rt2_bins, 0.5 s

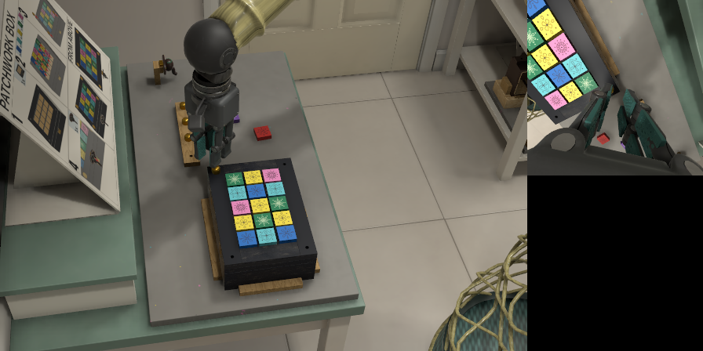R 815 71 938, 0 0 -100, 89 -45 0, 22. Camera 612 1012 1916, 8 -67 -74, -99 -15 3

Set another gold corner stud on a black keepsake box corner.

0 169 62 99 128 128 128 203
